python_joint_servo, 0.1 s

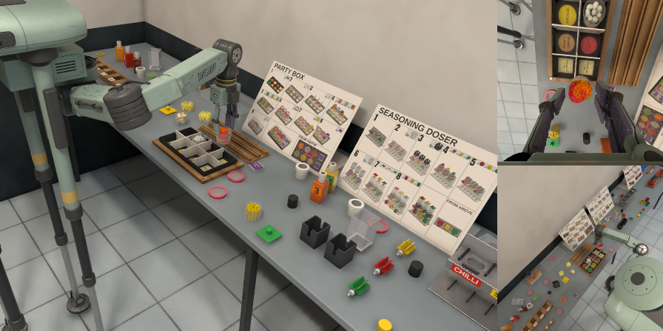R joints 97 105 -76 108 -71 98 -80, 571 -289 170, 0 0 -100, 100 9 0, 51. Torso joints 614. Base. Camera -195 -1208 819, 58 60 -55, 75 -66 7
arm.servo_j([1.691, 1.841, -1.333, 1.891, -1.238, 1.704, -1.402])
arm.gripper.move(0.051)
torso.move(0.614)
base.move(0.000, 0.000, 0.000)

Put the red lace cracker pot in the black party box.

arm.servo_j([1.690, 1.840, -1.334, 1.888, -1.238, 1.704, -1.404])
arm.gripper.move(0.048)
base.move(0.000, 0.018, 0.000)
